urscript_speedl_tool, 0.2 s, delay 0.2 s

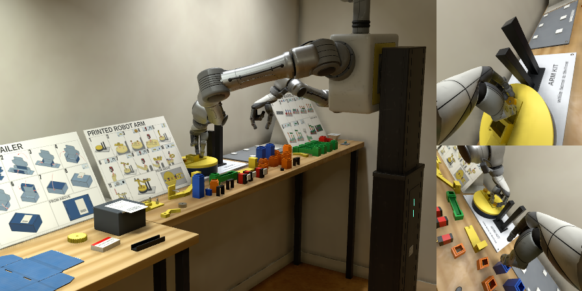R 186 412 2493, 0 100 0, -99 0 15, 20, tips 14 25 134, 17 76 135, 7 47 80, -11 43 71. L -76 517 2417, 0 100 0, 26 0 -97, 18, tips 16 -34 134, 26 -67 135, 6 -69 135, -11 -45 62. Base. Camera 604, 0 20 98, 100 0 0

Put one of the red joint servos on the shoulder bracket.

speedl(in_tool([-0.002, -0.001, 0.000, 0.00, 0.00, 0.00]), a=5) # right
rq_move(206) # right
set_thumb([0.000, 0.000, 0.000]) # right
set_index([0.000, 0.000, 0.000]) # right
set_middle([0.000, 0.000, 0.000]) # right
set_ring([0.000, 0.000, 0.000]) # right
speedl(in_tool([-0.008, -0.003, -0.003, -0.01, -0.01, 0.74]), a=5) # left
rq_move(244) # left
set_thumb([0.000, 0.046, 0.014]) # left
set_index([-0.002, -0.016, 0.005]) # left
set_middle([-0.002, -0.031, 0.005]) # left
set_ring([0.000, 0.000, 0.007]) # left
set_base([0.000, 0.000, 0.00])
